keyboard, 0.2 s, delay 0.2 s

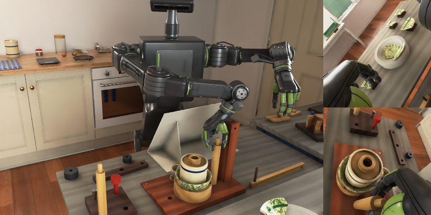R 225 528 938, 22 97 -12, -97 23 9, 26, tips 15 27 125, 24 67 126, 6 68 126, -10 43 55, -22 42 51. L 448 385 974, 0 100 0, -5 0 100, 54, tips 15 -12 124, 24 -81 126, 6 -82 125, -10 -40 66, -22 -39 60. Base. Camera 1483, 1 37 93, 100 -3 0

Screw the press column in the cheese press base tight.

R> q22 z9 ring 0 -1 1 little 0 0 2 L> x1
